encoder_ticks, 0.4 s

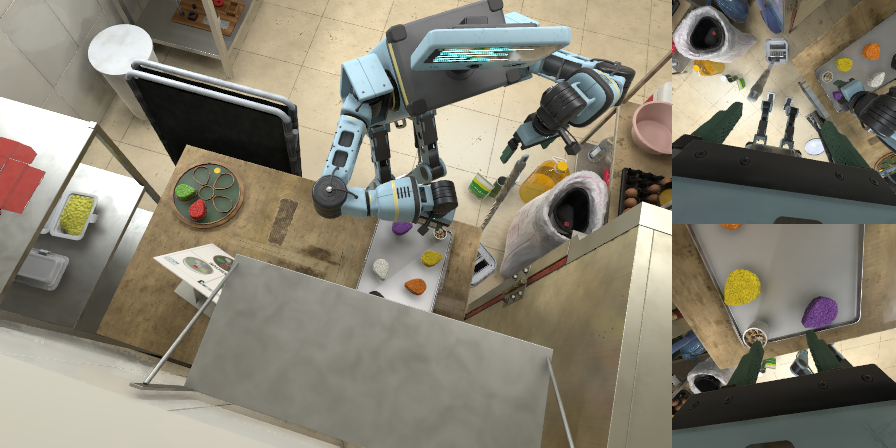R joints 117 45 -86 119 -90 93 115, 441 -181 904, 0 -1 -100, -66 -75 1, 60. L joints 147 14 -72 83 -63 116 -100, 430 40 1203, 0 0 -100, 0 -100 0, 110. Torso joints 374. Base. Camera 798 -651 2247, -32 14 -94, 37 93 1
3383,2557,1066,3398,1022,3110,3355,60,3721,2204,1232,2998,1326,3363,914,110,374,0,0,2048

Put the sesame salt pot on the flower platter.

3357,2451,1047,3305,983,3086,3367,60,3720,2204,1231,2999,1326,3361,915,110,375,0,0,2048
